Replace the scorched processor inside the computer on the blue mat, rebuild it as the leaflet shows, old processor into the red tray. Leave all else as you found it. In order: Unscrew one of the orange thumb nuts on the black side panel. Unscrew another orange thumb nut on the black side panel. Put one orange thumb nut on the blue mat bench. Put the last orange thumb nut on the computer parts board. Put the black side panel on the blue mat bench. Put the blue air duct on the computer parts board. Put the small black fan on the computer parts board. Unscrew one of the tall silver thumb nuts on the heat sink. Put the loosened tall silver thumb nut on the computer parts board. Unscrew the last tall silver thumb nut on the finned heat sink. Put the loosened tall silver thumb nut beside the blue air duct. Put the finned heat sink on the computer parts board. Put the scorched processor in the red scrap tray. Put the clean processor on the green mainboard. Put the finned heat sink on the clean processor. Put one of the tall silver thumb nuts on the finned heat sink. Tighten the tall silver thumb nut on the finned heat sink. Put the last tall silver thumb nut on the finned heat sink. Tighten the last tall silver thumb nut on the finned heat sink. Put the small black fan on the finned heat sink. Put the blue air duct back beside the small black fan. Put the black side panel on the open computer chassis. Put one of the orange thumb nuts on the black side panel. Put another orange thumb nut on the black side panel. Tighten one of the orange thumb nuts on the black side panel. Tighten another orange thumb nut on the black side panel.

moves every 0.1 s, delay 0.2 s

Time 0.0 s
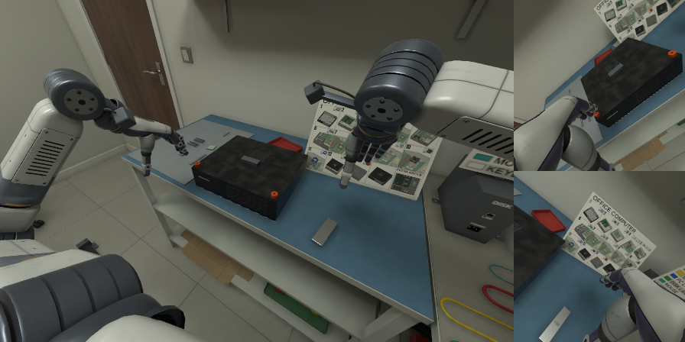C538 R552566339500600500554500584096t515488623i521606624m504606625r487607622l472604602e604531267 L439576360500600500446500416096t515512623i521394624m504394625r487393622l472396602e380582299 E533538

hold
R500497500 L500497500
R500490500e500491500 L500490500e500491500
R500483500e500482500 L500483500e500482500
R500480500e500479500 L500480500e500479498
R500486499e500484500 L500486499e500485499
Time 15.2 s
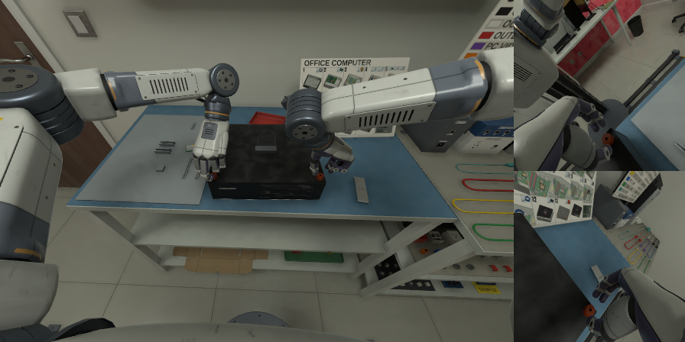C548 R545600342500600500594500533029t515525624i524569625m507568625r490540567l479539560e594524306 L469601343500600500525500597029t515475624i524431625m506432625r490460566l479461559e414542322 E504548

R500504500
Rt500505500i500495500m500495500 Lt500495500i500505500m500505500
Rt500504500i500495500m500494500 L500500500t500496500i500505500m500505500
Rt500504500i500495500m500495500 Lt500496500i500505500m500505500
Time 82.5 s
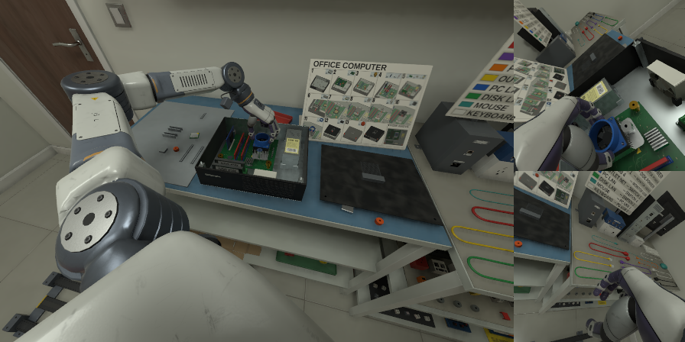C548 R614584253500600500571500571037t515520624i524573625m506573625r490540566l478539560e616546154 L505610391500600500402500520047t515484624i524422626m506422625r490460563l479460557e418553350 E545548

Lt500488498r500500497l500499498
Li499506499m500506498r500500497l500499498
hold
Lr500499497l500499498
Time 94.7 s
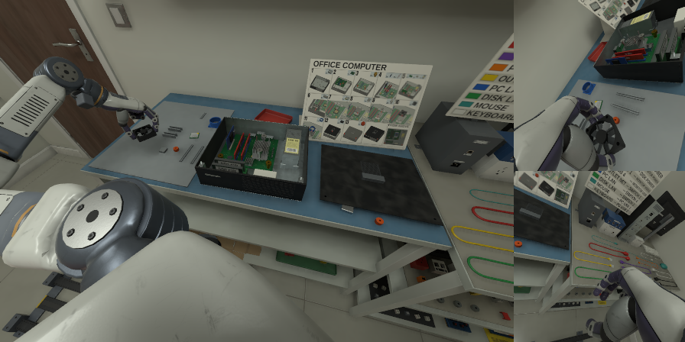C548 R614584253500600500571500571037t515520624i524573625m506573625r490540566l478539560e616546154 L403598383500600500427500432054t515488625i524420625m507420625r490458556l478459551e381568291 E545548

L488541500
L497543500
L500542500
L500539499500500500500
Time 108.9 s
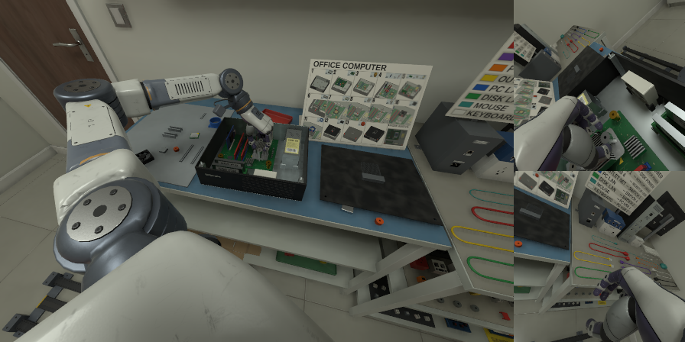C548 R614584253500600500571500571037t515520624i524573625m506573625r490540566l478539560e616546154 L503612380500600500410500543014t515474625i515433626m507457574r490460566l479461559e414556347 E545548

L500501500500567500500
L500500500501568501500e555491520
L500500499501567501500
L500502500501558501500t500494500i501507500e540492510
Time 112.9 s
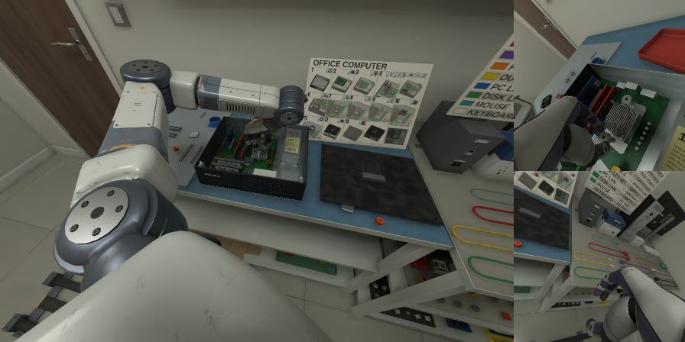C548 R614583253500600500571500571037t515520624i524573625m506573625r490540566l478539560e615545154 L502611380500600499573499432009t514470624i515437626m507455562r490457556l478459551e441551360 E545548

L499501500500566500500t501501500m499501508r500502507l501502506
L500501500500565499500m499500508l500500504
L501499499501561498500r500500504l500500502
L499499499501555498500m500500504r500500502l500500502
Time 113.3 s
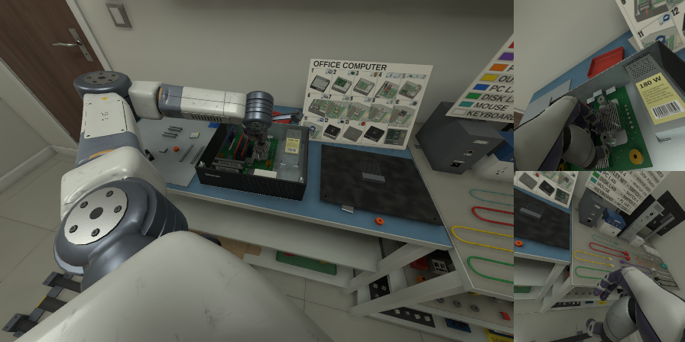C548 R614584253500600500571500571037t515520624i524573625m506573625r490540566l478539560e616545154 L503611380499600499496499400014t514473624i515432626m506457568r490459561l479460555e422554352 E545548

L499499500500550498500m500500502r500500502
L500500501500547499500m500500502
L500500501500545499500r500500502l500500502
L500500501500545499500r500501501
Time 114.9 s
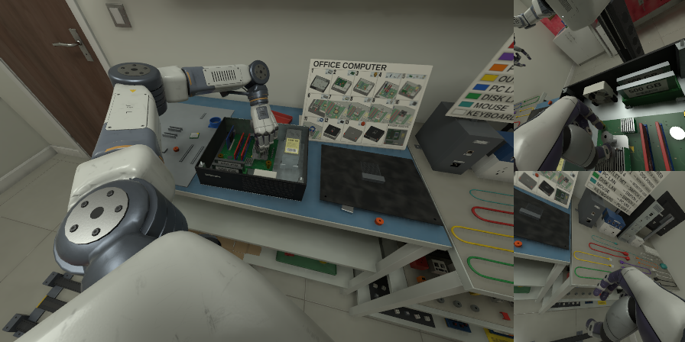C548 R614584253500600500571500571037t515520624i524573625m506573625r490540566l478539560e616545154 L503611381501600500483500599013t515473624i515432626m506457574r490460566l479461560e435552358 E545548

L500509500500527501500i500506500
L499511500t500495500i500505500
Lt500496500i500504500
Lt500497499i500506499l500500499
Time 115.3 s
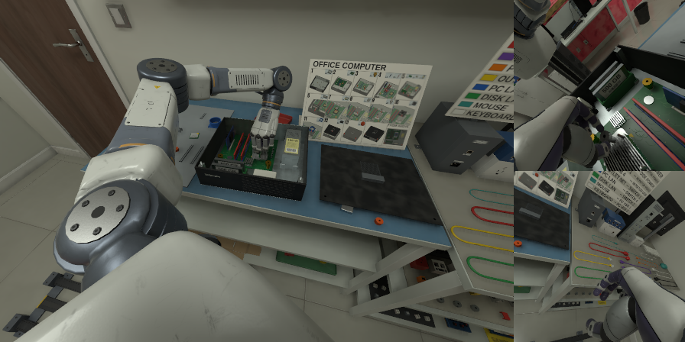C548 R614584253500600500571500571037t515520624i524573625m506573625r490540566l478539560e615545154 L503613380501600499539501592007t515469624i516438626m506456574r490460566l479461560e448551362 E545548

Lt501491497i502511496m500500497r500499498l500500498
Lt502486495i503516494r500500497l501500497
L500501501501494501500m500500497r500500497
L500500501501472501500t501486496m500500497r500500497l501499497
L500500501501450500500m500500497r500500497e470501493
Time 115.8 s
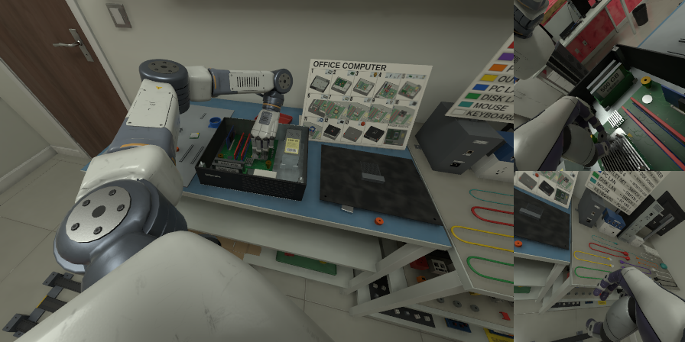C548 R614584253500600500571500571037t515520624i524573625m506573625r490540566l478539560e616545154 L503614380500600499539501592005t515468624i516440626m506456572r490460564l479461558e449552362 E545548

L499500501501436499500m500500497r500500497l500500498
L500500501500433499500t502486496m500500497r500500497l500500498
L500500501500433499500
L500500501500433500500t504486496m500500497r500499497l500499498
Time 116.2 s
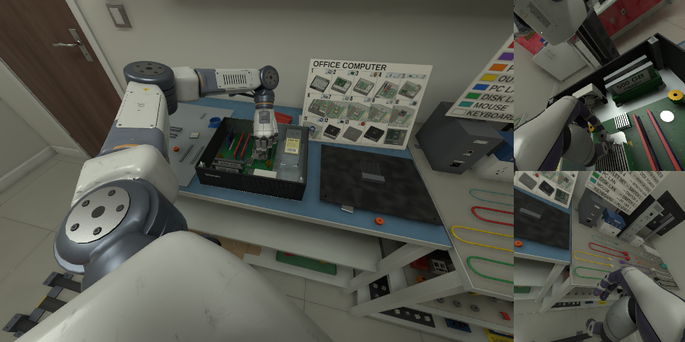C548 R614584253500600500571500571037t515520624i524573625m506573625r490540566l478539560e616545154 L503614380499600501485499599005t514467624i516439626m506456569r490460561l479460555e439552360 E545548

L499500500500435499500
L499500500500438499500m500500497l500499498
L500500500501444499500r499499498
L500500500501451499500
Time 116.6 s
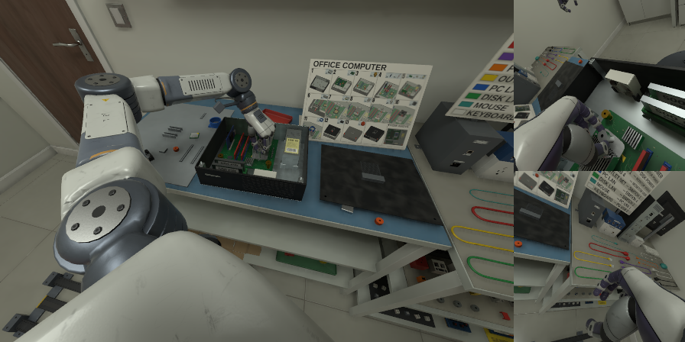C548 R614584253500600500571500571037t515520624i524573625m506573625r490540566l478539560e616545154 L503614381498600500414498552005t515468624i516440626m506456566r490459558l479460553e419555350 E545548

L500500500501454499500m500499499r499499499l500499499
L500500500500456499500
L500500499500457499500m500499499r500498499
L500500499500457499500
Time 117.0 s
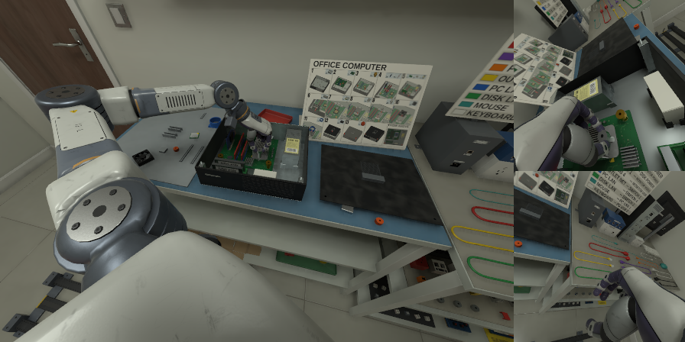C548 R614584253500600500571500571037t515520624i524573625m506573625r490540566l478539560e616545154 L503614381499600500401499484005t515468624i516440626m506456564r490458556l478459551e407557341 E545548

L500500499500455500500
L501500500500453500500
L501500500501451500500
Re499500500 L501500500501447500500e533493526
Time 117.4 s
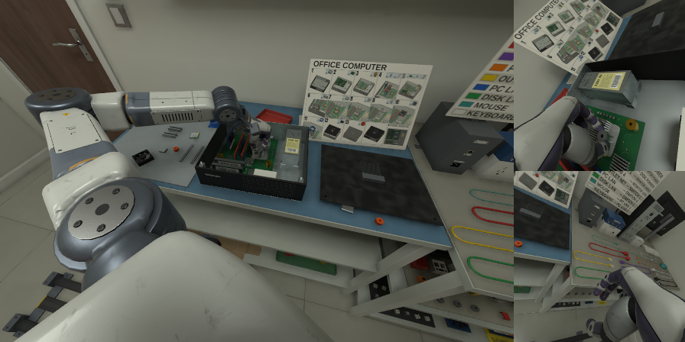C548 R614584253500600500571500571037t515520624i524573625m506573625r490540566l478539560e616545154 L503614381500600500427500432005t515468624i516440626m506455563r490457556l478458551e406557340 E545548

L501500500500441501500
L501499500500436501500
L501500500500434501500
L501500500500433501500e560492527
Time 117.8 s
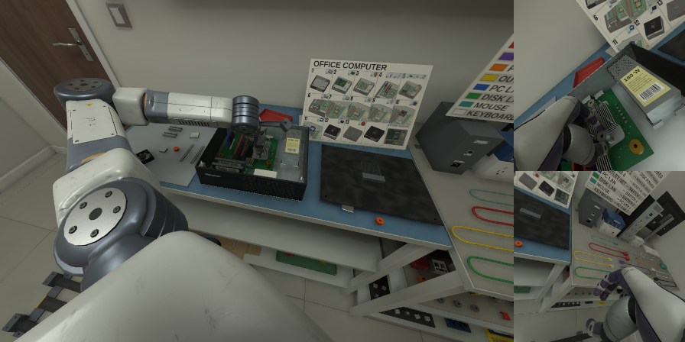C548 R614583253500600500571500571037t515520624i524573625m506573625r490540566l478539560e616545154 L503614381501600500489500401006t514468624i516440625m506455563r490457556l478458551e417555349 E545548

L501499500500436501500t504488497i501511497
L501494500500456502500t502496499i501504499
L501490500499483502500t500501500i500499500
L500490500499518501500t500503500i500498500
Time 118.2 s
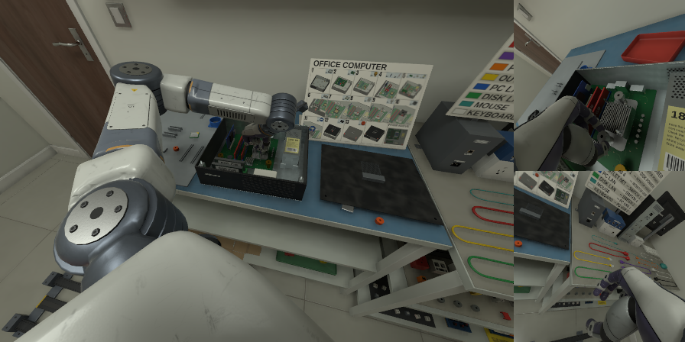C548 R614583253500600500571500571037t515520624i524573625m506573625r490540566l478539560e616545154 L502614381501600501570500429006t514468624i516440626m506455563r490457556l478458551e439552360 E545548

L500494499499546500500t500505500i500495500
L499499499499562500500i499494500m500500502r500501502l500501501e450503481
Re501502500 L499500499499566500500t501503500m500501507r500502506l501502505
L499500499500565500500m500500506r500502505l500501504
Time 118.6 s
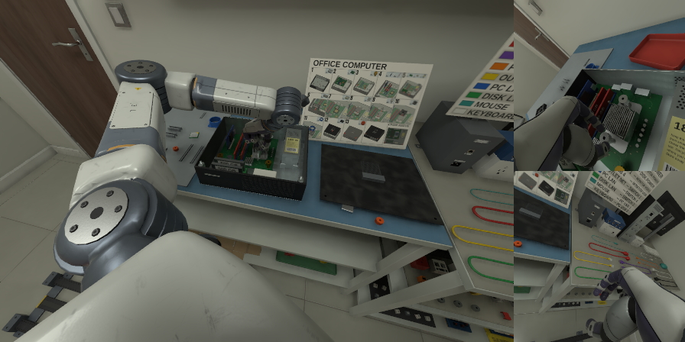C548 R614583253500600500571500571037t515520624i524573625m506573625r490540566l478539560e615545154 L503611381500600500562500421010t514471624i516437626m506455563r490457556l478458551e436551359 E545548

L499500499500564500500m500503505r500501507l500501503
L500499500501559500500m500501504r500501505l501502503
L500500500500554499500m500501504r500501504l501502503
L500500500500549499500m500499504r500500502
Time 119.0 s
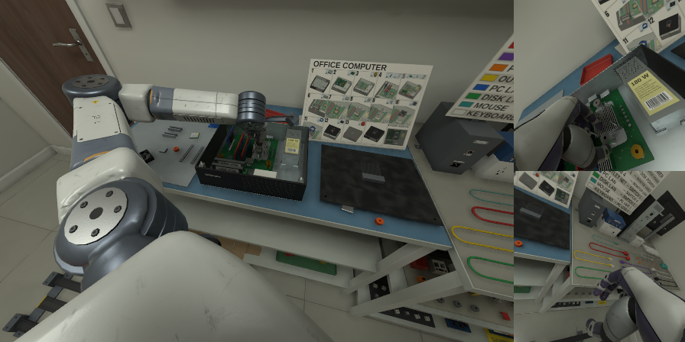C548 R614584253500600500571500571037t515520624i524573625m506573625r490540566l478539560e616546154 L503611380499600499480499402014t515473624i515433626m506456569r490459561l478460555e415555348 E545548

L499500501500546499500m500500502r500500501
L499500501500545499500m500499502l500499501
L500500501499544499500
L500500501499545499500l500499501
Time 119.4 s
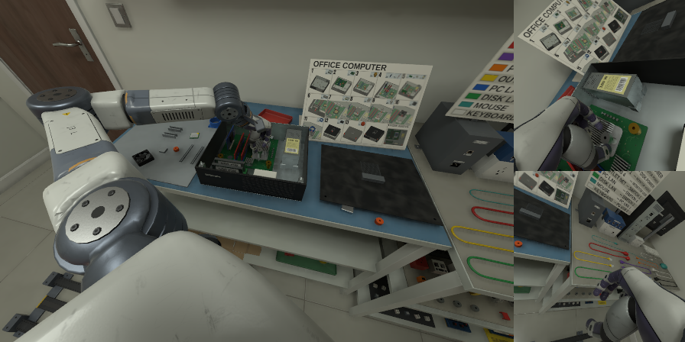C548 R614584253500600500571500571037t515520624i524573625m506573625r490540566l478539560e616546154 L503611380499600501422499438014t515473624i515433626m507457573r490460566l479462558e405557340 E545548

L501500501499545500500l500500501
L501500500500547500500
Re499500500 L501500500500551500500e529493523
L500500500499557500500
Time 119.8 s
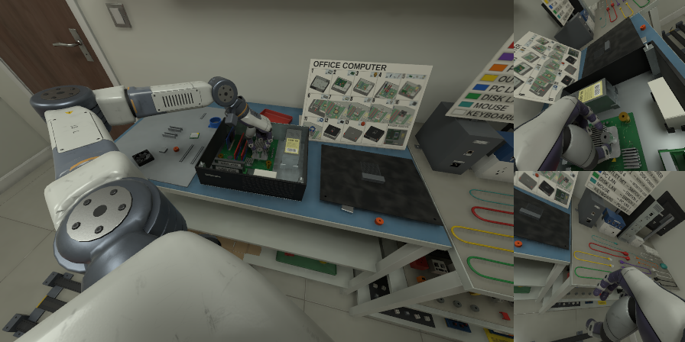C548 R614584253500600500571500571037t515520624i524573625m506573625r490540566l478539560e616546154 L502611380499600500400499494014t515473624i515433626m507456574r490460566l478461559e408557342 E545548

L500499501500562500500
L500501500499565500500
L501501500500566501500e556493526
L501500500500567501500
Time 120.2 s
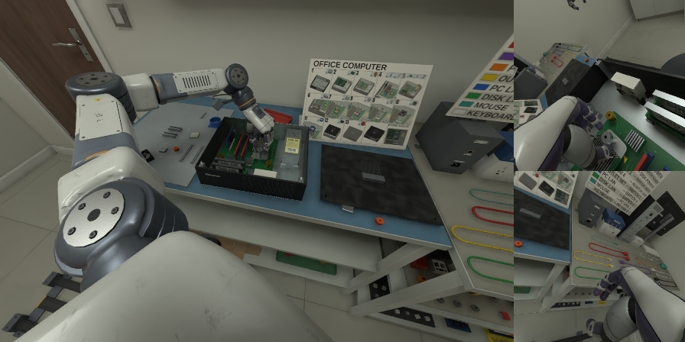C548 R614584253500600500571500571037t515520624i524573625m506573625r490540566l478539560e616546154 L503611380500600501423499563014t515473624i515433626m507456574r490460566l478461559e421553352 E545548

L500500500500567501500e551493516
L499501500500567502500
L500500500501567502500e538493508
L500501500501564502500t500496500i500506500
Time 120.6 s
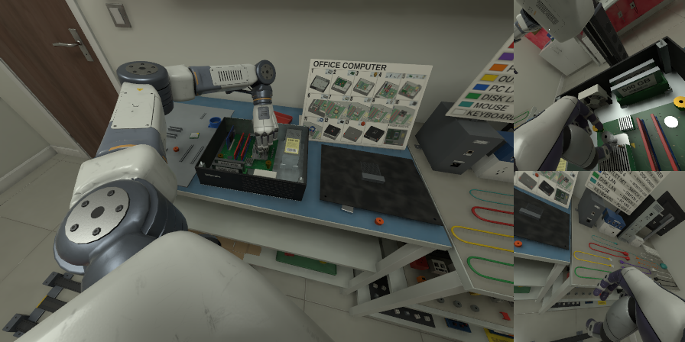C548 R614584253500600500571500571037t515520624i524573625m506573625r490540566l478539560e616546154 L503611380501600500501500600014t515473624i515433626m507456574r490460566l478461559e441552360 E545548

L500505500500544502500t500495500
L499510501500520501500i500506500
L499509501t500496500i501507500
Lt500496500i500502499
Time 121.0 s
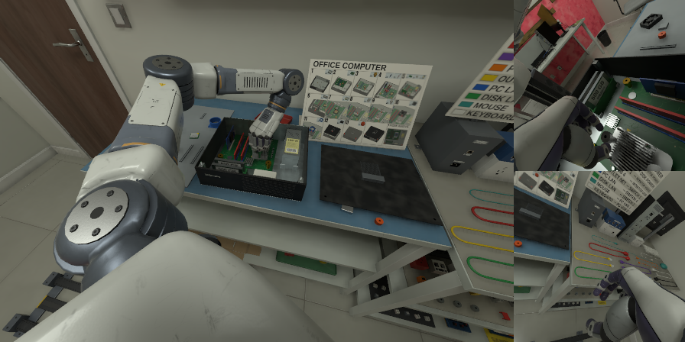C548 R614584253500600500571500571037t515520624i524573625m506573625r490540566l478539560e616546154 L503612380500600500573500569009t515471624i515437626m507456574r490460566l478461559e452550363 E545548

L500502500t501498499i501505498
Lt501492498i502510497m500500498r500500498l501499499
Lt501488496i502515495m500500497r500500497l501499497
Lt501486496i502516495
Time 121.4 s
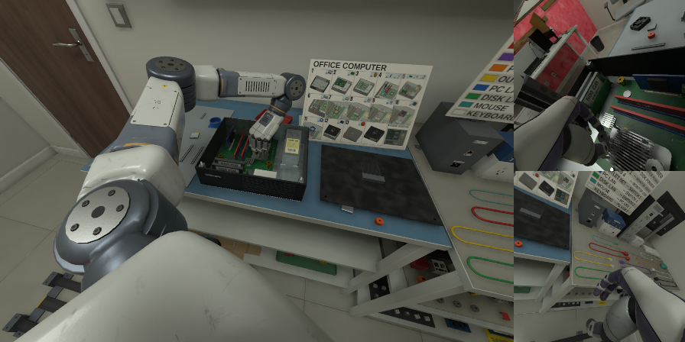C548 R614584253500600500571500571037t515520624i524573625m506573625r490540566l478539560e616546154 L503614380500600500575500566007t515468625i515438626m507456575r490460566l478461559e453551363 E545548

L500501501500497500500m500500497r500500497
L501501501500477500500m500500497r500500497l500500498e495501499
L501500501500454500500m500500497l500500498
L500500501500438500500m500500497r500500497l500499498e476503496
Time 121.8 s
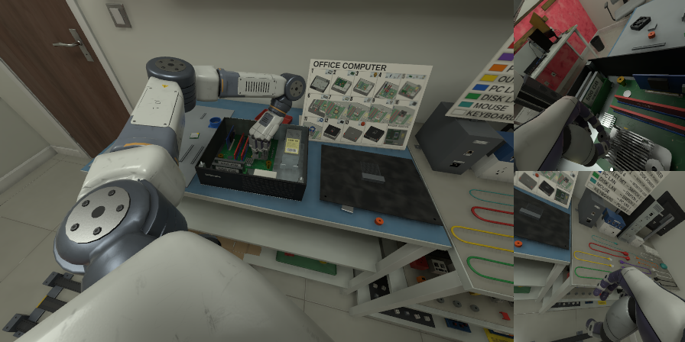C548 R614584253500600500571500571037t515520624i524573625m506573625r490540566l478539560e616546154 L503614380500600500575500567005t515468624i515439626m507456572r490460563l479460556e453551363 E545548

L500500501500434500500
L500500500500433499500m500500497r500499497l500499498
L500500500500433499500e449505484
L500500501500434499500m500500497r500499498l500499498
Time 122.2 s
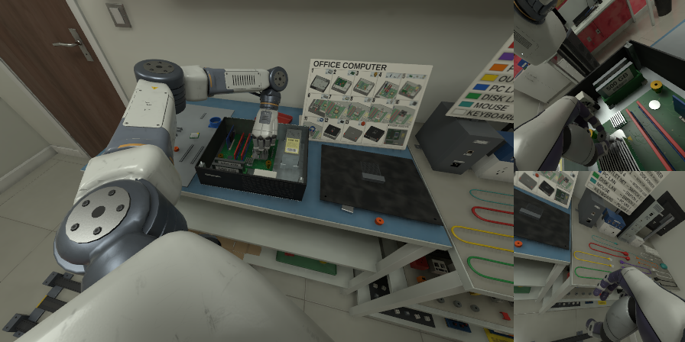C548 R614584253500600500571500571037t515520624i524573625m506573625r490540566l478539560e616546154 L503614380499600500512500599005t514467624i515439626m507456568r490460559l479460554e445552361 E545548

L500500501501434499500
L500500501501435499500m500500497r500499499l500499498
L500500501501438499500
L500500501500444499500
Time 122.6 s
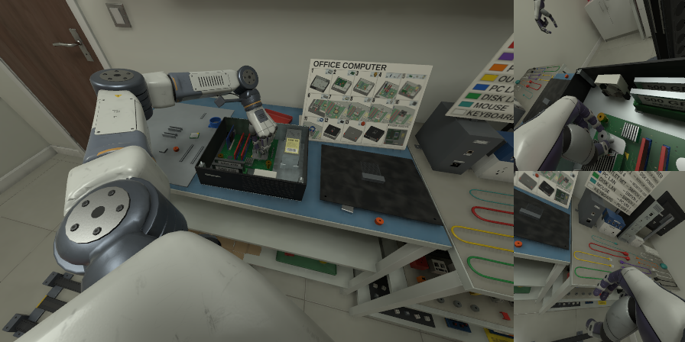C548 R614584253500600500571500571037t515520624i524573625m506573625r490540566l478539560e616546154 L503614380499600500430499571005t515468624i515440626m507456565r490459557l478458552e424554354 E545548

L500500500500450499500m500499499r499499499
L500500500500454499500
L501500500501456499500
L501500500501457500500
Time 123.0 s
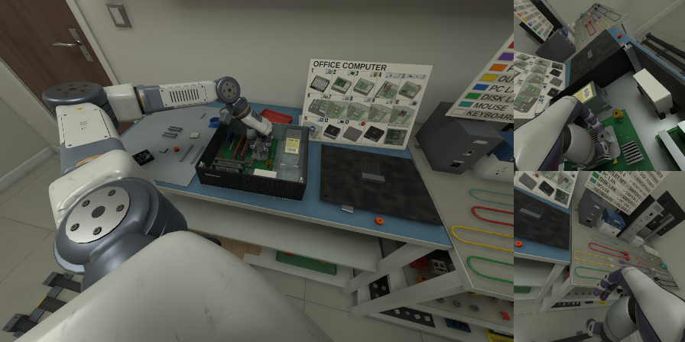C548 R614584253500600500571500571037t515520624i524573625m506573625r490540566l478539560e616546154 L503614381499600500400499502005t515468624i515440626m507455563r490458556l478458551e409556343 E545548

L500500500500457500500
L500500501500456500500t503485495
L500500501500454500500
L500500500500453500500
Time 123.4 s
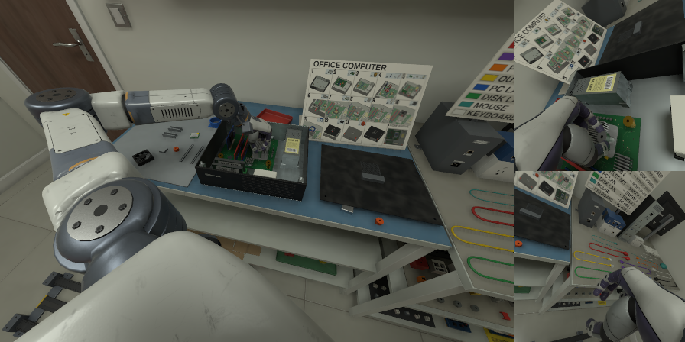C548 R614584253500600500571500571037t515520624i524573625m506573625r490540566l478539560e616546154 L503614380499600500416500446006t514468624i515440626m507455562r490457556l478458551e405557340 E545548

Re499500500 L500500500500448500500e530494524
L501500500500442500500
L501500501500436501500
L500501501500434501500
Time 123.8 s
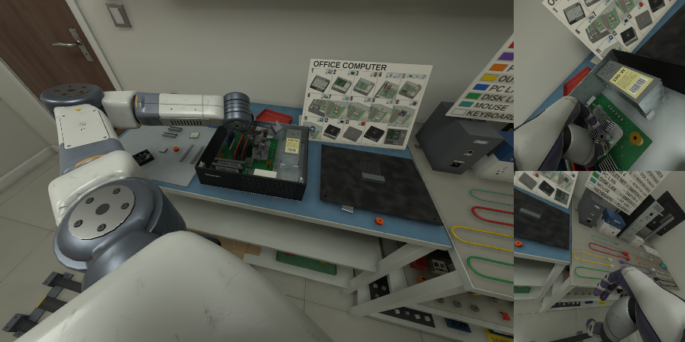C548 R614584253500600500571500571037t515520624i524573625m506573625r490540566l478539560e616546154 L503614380500600499465499406005t514467624i515440626m507455562r490457556l478458551e411556345 E545548

L500500501500433501500e561492528
L500500500500435501500t504487496i502513496
L501496500499451502500t502494499i501506499
L501491500499476502500t500501500i500499500
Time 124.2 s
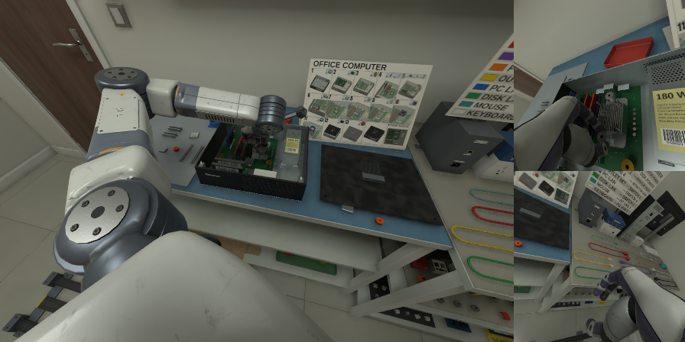C548 R614583253500600500571500571037t515520624i524573625m506573625r490540566l478539560e616546155 L503614381502600500549499413006t514468624i515440626m507455562r490457556l478458551e432553357 E545548

L500490500499511501500t500503500i500498500
L500493499499541500500t500505500i499496499e469495490
L499498499499560500500i499494500m500500502r500502502l500501501e452498482
L499500499500565500500t501503500m500503505r500502506l501502505
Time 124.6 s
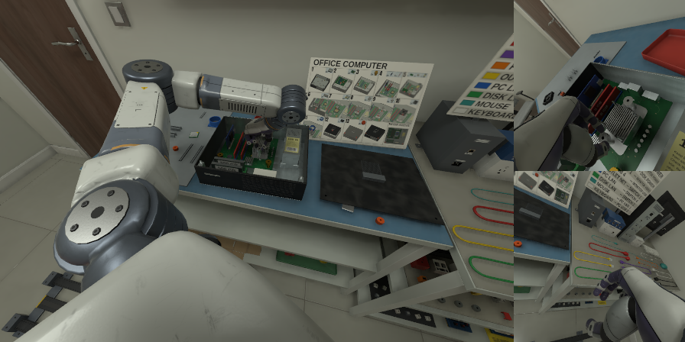C548 R614583253500600500571500571037t515520624i524573625m506573625r490540566l478539560e615545154 L503611381500600501577500436007t514469624i516439626m507455562r490457556l478458551e441551360 E545548

L499501499500566500500m500501505r500500505l500502504
L500500499500564500500m499501507r500500503l501502506
L500500500500561500500t501500500m499500506r500500502
L500499500501554499500m499499504r500500502l501501504
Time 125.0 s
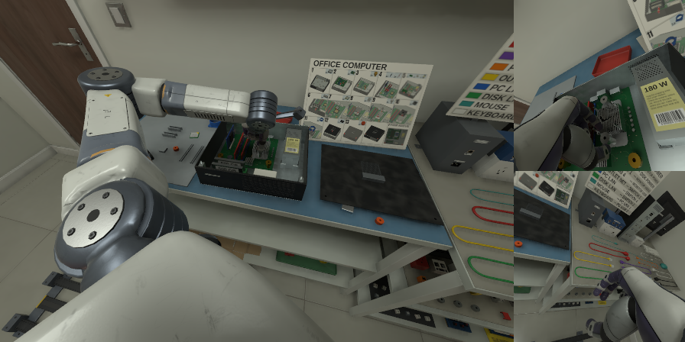C548 R614583253500600500571500571037t515520624i524573625m506573625r490540566l478539560e616546154 L503611380500600499505499400014t514473624i515433626m507457566r490459561l478460554e421553351 E545548

L499500501500550499500m500500502r500500502
L499500501500547499500m500500502r500500502
L500500501500545499500m500500502r500500502
L500500501499544499500m500500502
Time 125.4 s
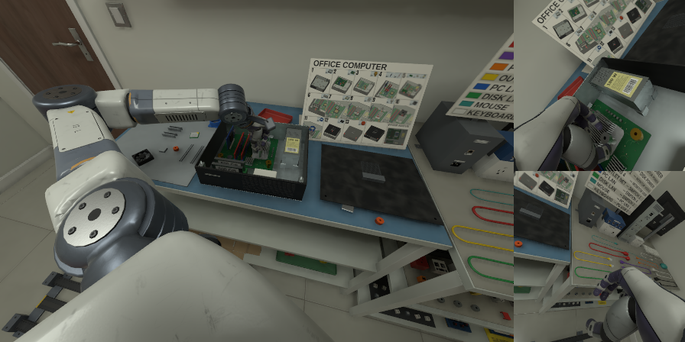C548 R614583253500600500571500571037t515520624i524573625m506573625r490540566l478539560e616546154 L503611380499600500435499424014t515473624i515433626m506456572r490459563l479461559e407557341 E545548

L500500501499544499500r500500501
L500500501499545499500r500501501
L501500501500546499500
L501500501500551500500e527492521
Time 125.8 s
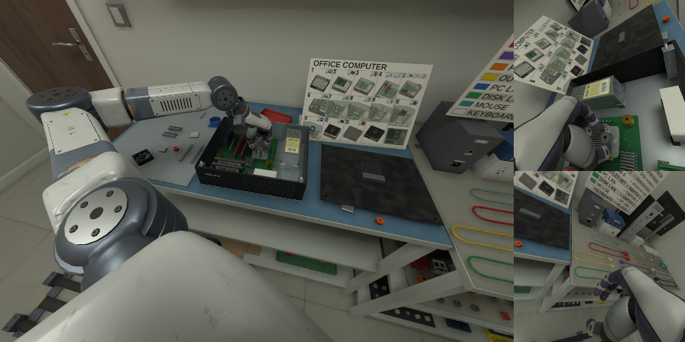C548 R614583253500600500571500571037t515520624i524573625m506573625r490540566l478539560e616545154 L503611380499600500403499475014t515473624i515433626m506457574r490459565l479461559e406557340 E545548

L500500500500556500500
Re500499500 L500500500500561500500e545489529
L500500500499564500500
L501499500500567500500
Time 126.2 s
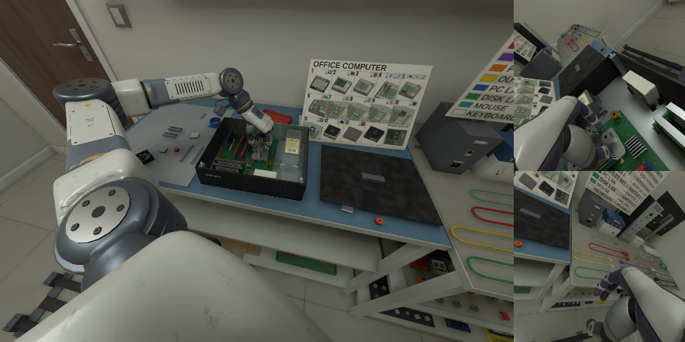C548 R614584253500600500571500571037t515520624i524573625m506573625r490540566l478539560e616546154 L503611381499600501409499542014t515473624i515433626m506457574r490460566l479461559e416555348 E545548

L501501500500566501500e556493522
L500501500500566501500
L500499500500567502500
L500500500501566502500e538493508
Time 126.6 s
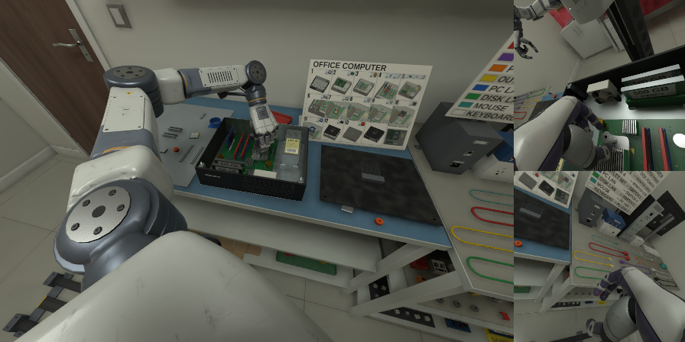C548 R614584253500600500571500571037t515520624i524573625m506573625r490540566l478539560e616546154 L503611380501600500474500597014t515473624i515433626m506457574r490460566l479461559e436553358 E545548

L500500500501566501500t500498500i500504499
L499504501501549501500t500496500i501507499
L499510500501525501500
L499510501t500496500
